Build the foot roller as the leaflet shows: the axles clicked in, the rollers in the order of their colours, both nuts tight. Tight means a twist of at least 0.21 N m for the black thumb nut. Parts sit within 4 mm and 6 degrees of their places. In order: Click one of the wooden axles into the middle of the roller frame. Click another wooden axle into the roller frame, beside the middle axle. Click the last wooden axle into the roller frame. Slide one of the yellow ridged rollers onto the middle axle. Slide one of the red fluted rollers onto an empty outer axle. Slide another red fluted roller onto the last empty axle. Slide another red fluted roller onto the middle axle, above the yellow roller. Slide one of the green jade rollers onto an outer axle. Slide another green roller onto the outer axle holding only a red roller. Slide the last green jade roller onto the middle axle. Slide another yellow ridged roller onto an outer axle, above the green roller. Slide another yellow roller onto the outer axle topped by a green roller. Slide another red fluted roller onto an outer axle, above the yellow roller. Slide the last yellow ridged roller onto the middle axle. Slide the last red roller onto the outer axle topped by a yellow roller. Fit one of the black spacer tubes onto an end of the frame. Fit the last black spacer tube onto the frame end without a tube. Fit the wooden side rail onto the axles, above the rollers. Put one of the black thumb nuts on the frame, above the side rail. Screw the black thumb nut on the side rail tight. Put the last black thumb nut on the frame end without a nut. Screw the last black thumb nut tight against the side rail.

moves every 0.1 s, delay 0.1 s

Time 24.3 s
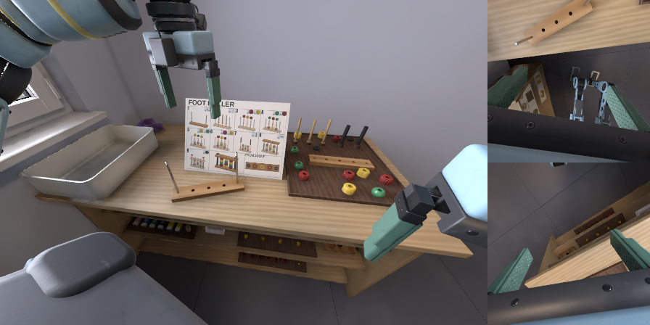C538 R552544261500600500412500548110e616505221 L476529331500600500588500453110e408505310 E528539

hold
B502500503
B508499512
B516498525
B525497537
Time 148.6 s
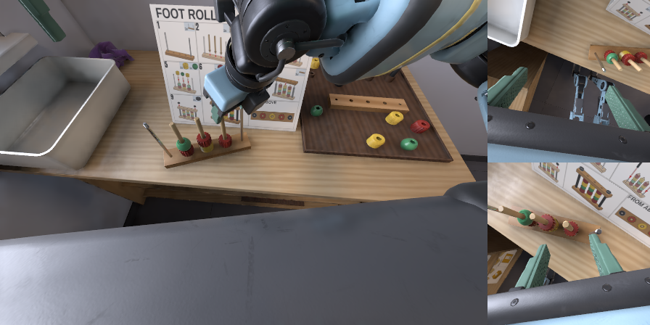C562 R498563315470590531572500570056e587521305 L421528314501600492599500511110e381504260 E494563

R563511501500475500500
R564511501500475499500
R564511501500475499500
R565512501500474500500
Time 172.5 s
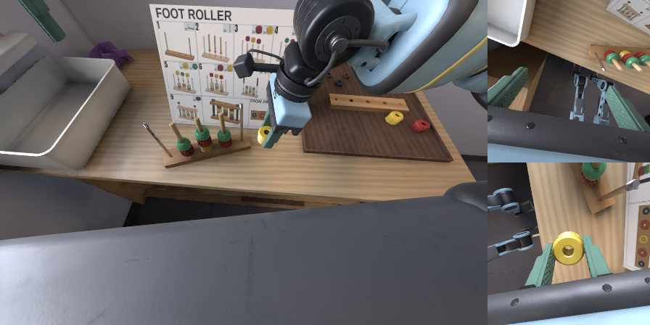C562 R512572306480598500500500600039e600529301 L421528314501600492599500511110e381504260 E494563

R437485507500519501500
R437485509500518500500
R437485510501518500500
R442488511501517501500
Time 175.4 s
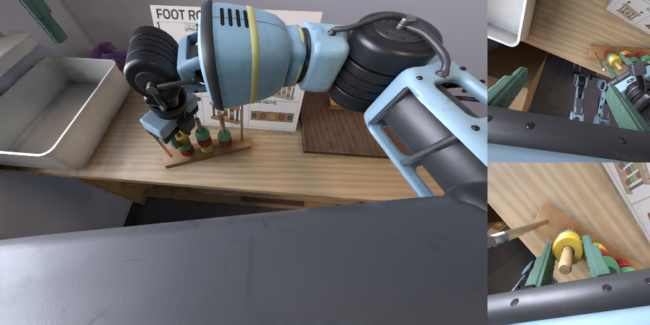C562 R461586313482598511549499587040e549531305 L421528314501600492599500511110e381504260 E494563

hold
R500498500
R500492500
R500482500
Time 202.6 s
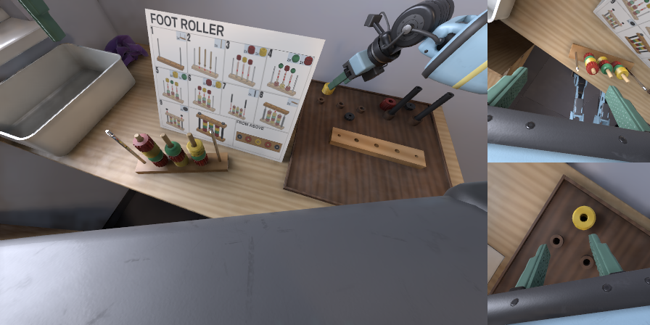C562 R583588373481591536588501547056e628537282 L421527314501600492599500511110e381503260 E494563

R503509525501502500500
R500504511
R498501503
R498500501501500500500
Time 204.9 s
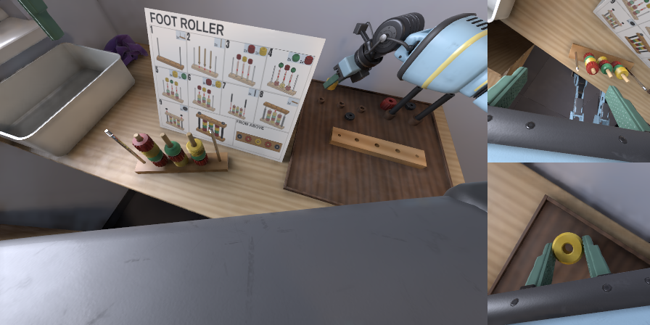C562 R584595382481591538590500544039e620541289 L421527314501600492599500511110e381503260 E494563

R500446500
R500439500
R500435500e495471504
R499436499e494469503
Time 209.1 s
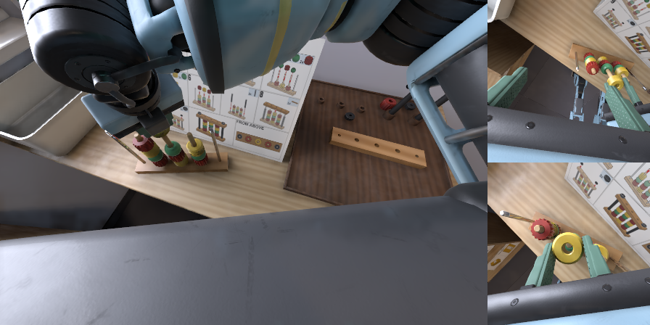C562 R458563305473591532577500563039e549511302 L421527314501600492599500511110e381503260 E494563

R500514501
R501524500
R500531499
R500525500
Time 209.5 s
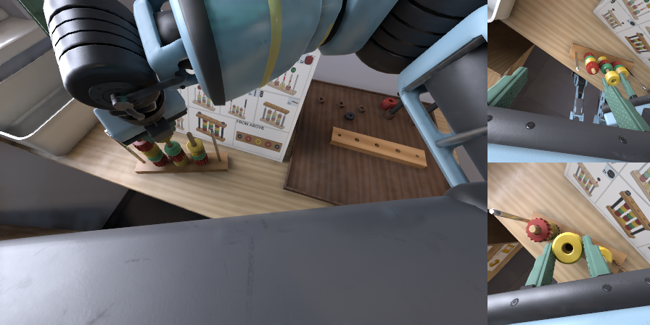C562 R458570305473591532577500563039e548515303 L421527314501600492599500511110e381503260 E494563

R500513500
R500505500
hold
hold
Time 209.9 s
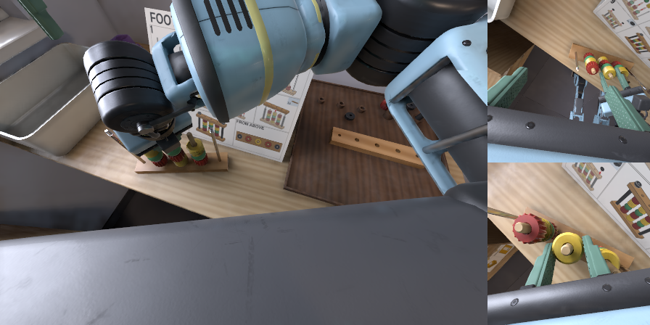C562 R457577305473591533577500563039e547519304 L421527314501600492599500511110e381503260 E494563

R500500500500500500510
R500500500500500500508
hold
hold
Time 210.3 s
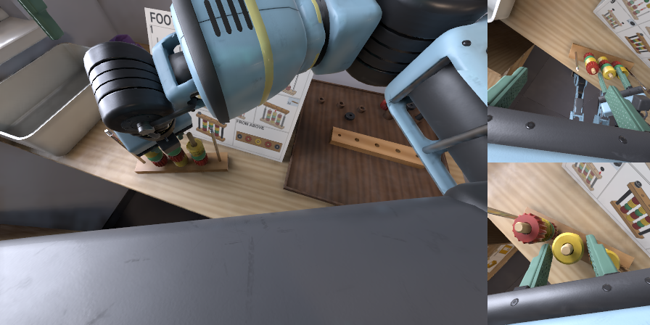C562 R458577305473591533577500563046e547518304 L421527314501600492599500511110e381503260 E494563

R500496500
R500489500
R503479499
R509469498499498499500
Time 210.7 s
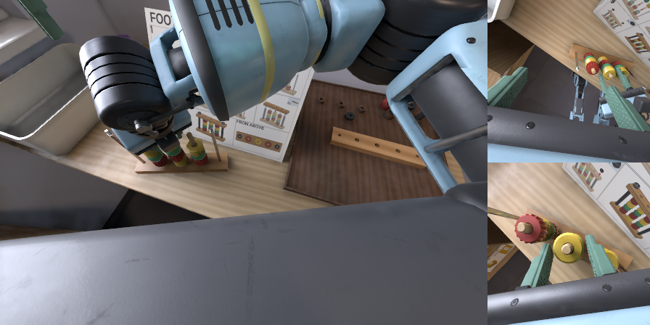C562 R457575305473591533577500563047e548517304 L421527314501600492599500511110e381503260 E494563

R523466496499494498500
R539470493498489498500
R553477492498486498500e556488502
R561484492497484497500
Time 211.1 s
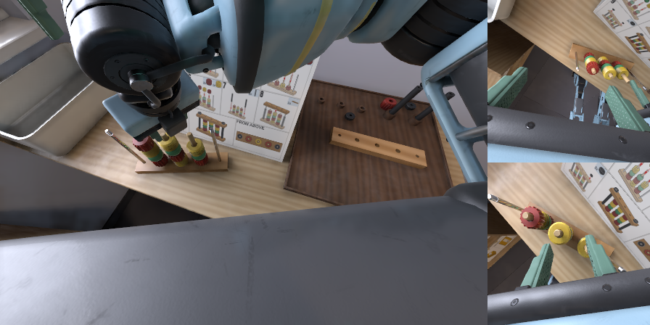C562 R467562303472592529572500570047e558511304 L421527314501600492599500511110e382503260 E494563

R563490493497483497500
R564496495497482496500
R565499498498481496510
R565501500498481496500
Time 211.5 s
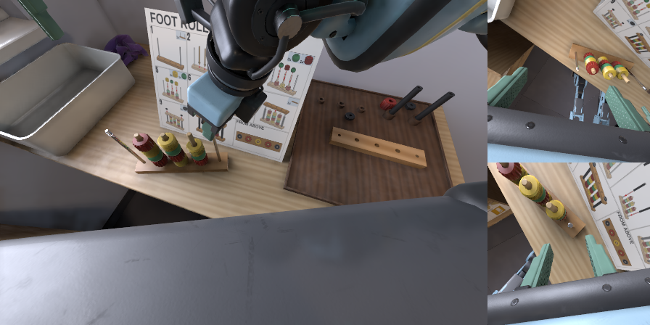C562 R494556301470594518552500585047e587512303 L421527314501600492599500511110e381503260 E494563

R565503502498482495500e562513475
R565505505498481495500e558513470
R565505508498481495500
R565506511499481495500
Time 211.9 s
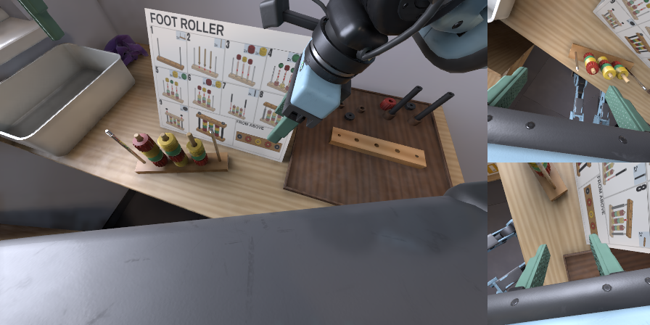C562 R522558302472596508526500596057e613519293 L421527314501600492599500511110e381503260 E494563

R564506514499481495500
R563506517500480495500
R562506520500481495500e527508470
R562506522500481495500e522506473
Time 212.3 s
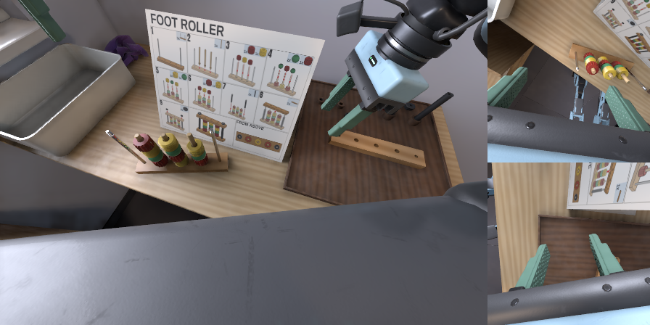C562 R550560308477597500498500600057e631525278 L421527314501600492599500511110e381504260 E494563

R561505525501481495500e515505479
R560506529502481495500e510505485
R559506532502481495500e506503491
R558506534502481495500e502502496
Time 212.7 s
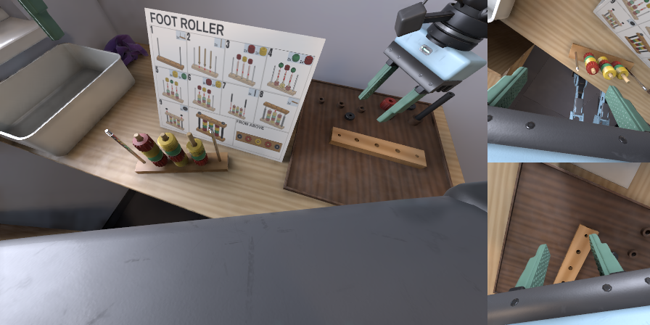C562 R576562318484599496470499595057e638527268 L421527314501600492599500511110e381503260 E494563

R556505536502481495500
R556505538503482495500
R554507541503482495500
R553507543503482496500
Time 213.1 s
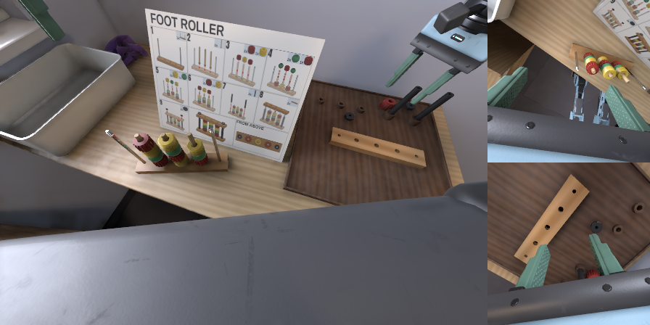C562 R601564333492600495444500583057e638528269 L421527314501600492599500511110e381503260 E494563

R551510545504482496500
R548515545504483496500
R541523541503485496500
R532530534503488497500
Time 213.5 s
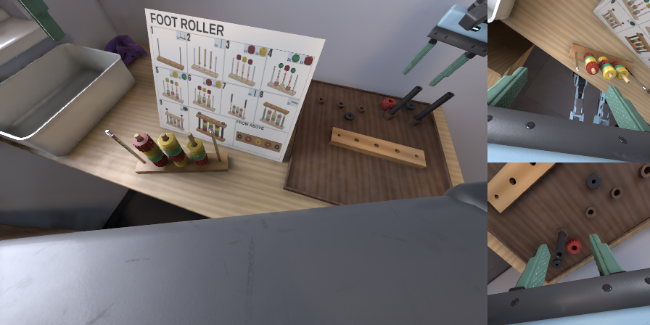C562 R622568351497600497425499566057e632529277 L421527314501600492599500511110e381503260 E494563

R521537522503493497500
R510544511502497498500
R503541504e499512503
R501531502
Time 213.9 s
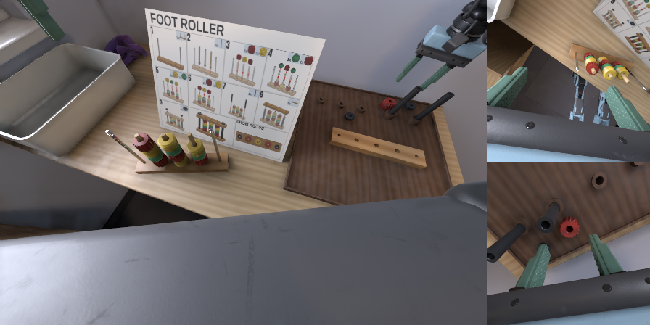C562 R632583361499600500417500556057e626533284 L421527314501600492599500511110e381503260 E494563

R500517501
R500507500
hold
hold
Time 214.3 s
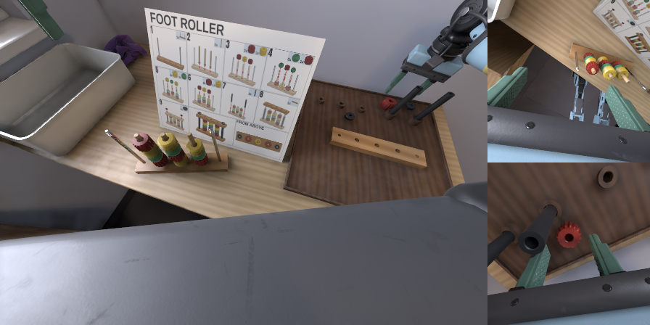C562 R632592361500600500417500556057e626536284 L421527314501600492599500511110e381503260 E494563

hold
R499508500
R498516500
R499521500
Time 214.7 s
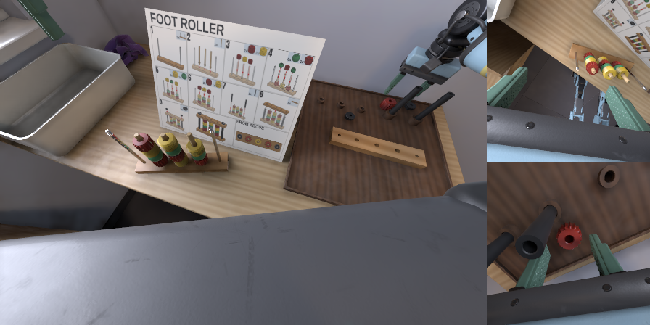C562 R632594361500600500417500556057e626536284 L421527314501600492599500511110e381503260 E494563

R500521500
R500516500
R499509500500500500476
R500503500
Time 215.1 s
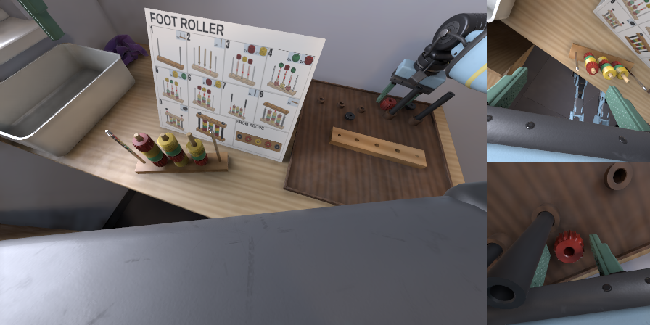C562 R632602361500600500417500556057e625540284 L421527314501600492599500511110e381503260 E494563

hold
hold
hold
hold
R500492500
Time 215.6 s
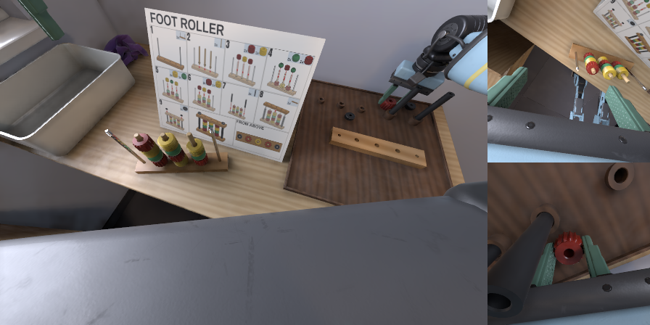C562 R632602361500600500417500556038e625540284 L421527314501600492599500511110e381503260 E494563

R500482500
R500466500
R500453499
R499444499
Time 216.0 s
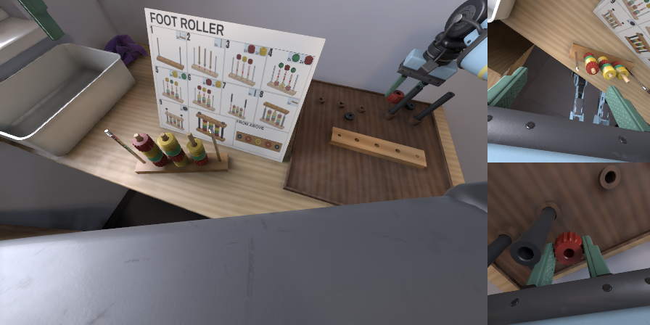C562 R632592361500600500417500556038e626537284 L421527314501600492599500511110e381503260 E494563

R497444498
R487450492499499500500
R476457484
R464466476500499500500
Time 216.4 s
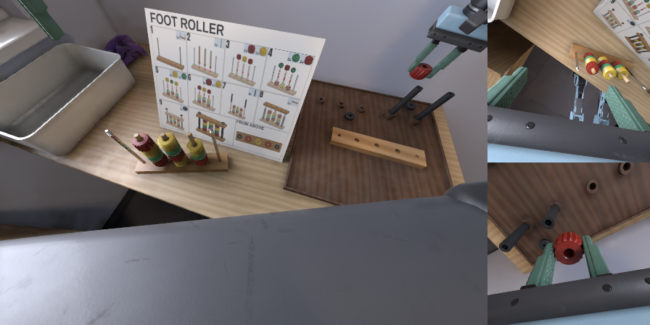C562 R628569358500600500417500555038e627528283 L421527314501600492599500511110e381503260 E494563

R454472470
R448480467499499500500e511495487
R446485468e505494491
R443489468499499501500
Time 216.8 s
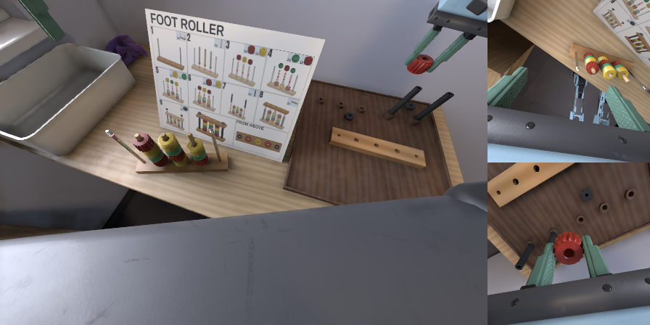C562 R608558346501600501416500554038e632526277 L421527314501600492599500511110e381504260 E494563

R442492469499499501500
R441494470499499501500
R441496472
R440497474499499501500e485494516
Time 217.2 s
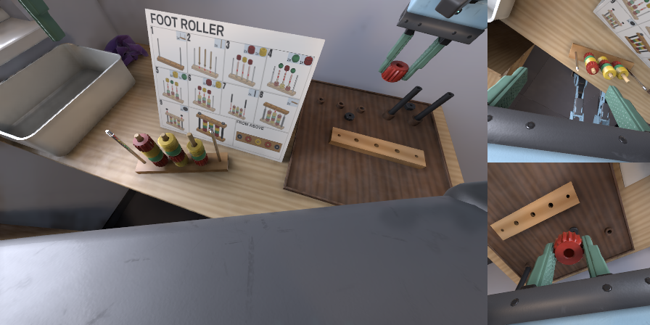C562 R583554334501600501415500553038e632524277 L421527314501600492599500511110e381503260 E494563

R438498474e480485518
R438498475499499501500e476482520
R438498477499499500500e470486524
R438498480e463488527
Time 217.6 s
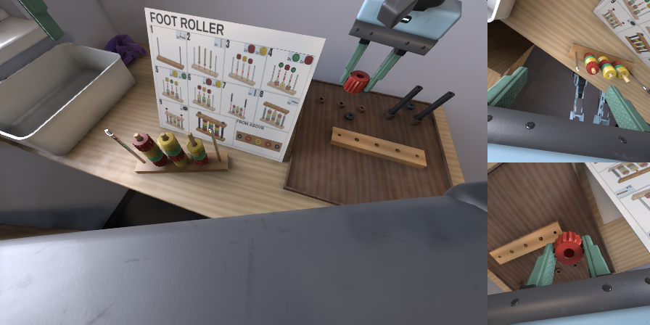C562 R557552323500600501415500552038e624519285 L421527314501600492599500511110e381504260 E494563

R438500480499499501500e460490526
R438498482500498501500e457489524
R438499483e451490523
R436500485500499501500e447492521
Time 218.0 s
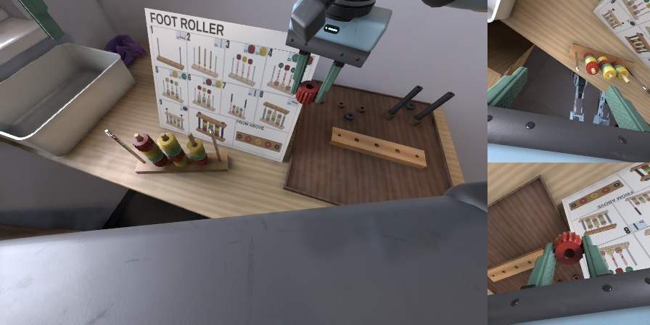C562 R530551315501600501414500550038e606513296 L421527314501600492599500511110e381503260 E494563

R436501487e444492517
R437502489500499501500e442494513
R437503489e441496509
R437506491500499500500e439496504
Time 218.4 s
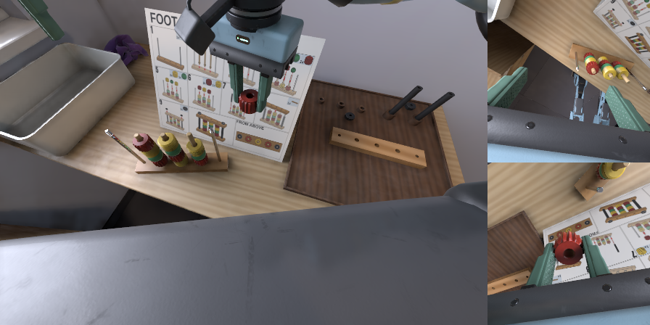C562 R502552309500600500413500549038e582510303 L421527314501600492599500511110e381503260 E494563

R438509493500499500500
R446513494500499501500
R457516496500499501500
R475517499
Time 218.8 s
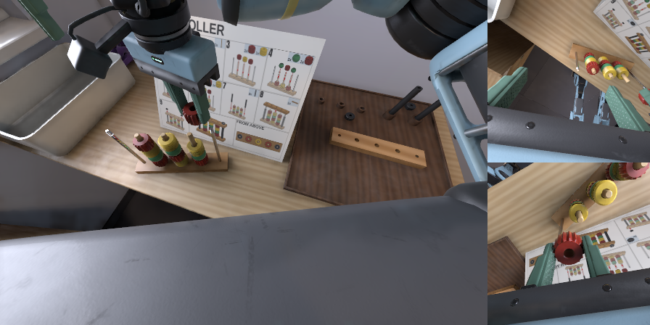C562 R477556305501600500412501548038e556510304 L421527314501600492599500511110e382503260 E494563

R489516500
hold
R500503500
hold
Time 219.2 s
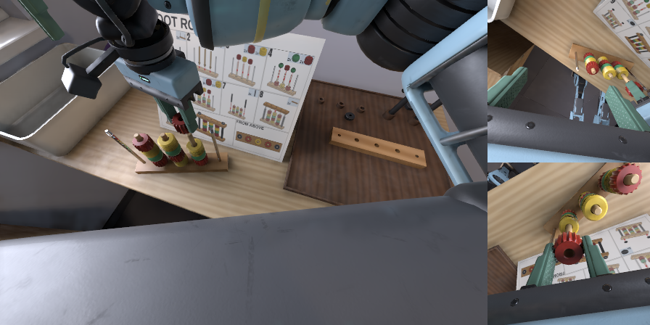C562 R472561305500600500412500548038e549513303 L421527314501600492599500511110e381503260 E494563

hold
R501506501
R501513501
R501516500
R500516500
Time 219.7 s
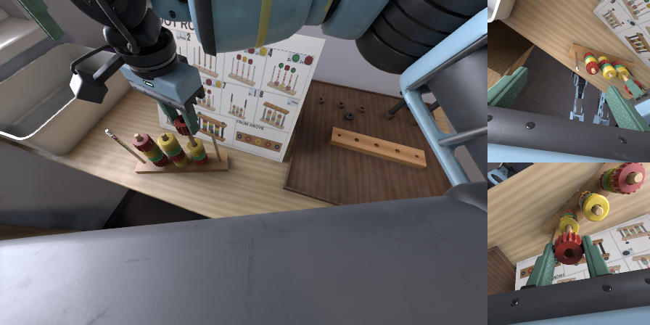C562 R473564305500600500412500548038e550514304 L421527314501600492599500511110e381503260 E494563

R500524500
R500532500
R501526501
R501513500
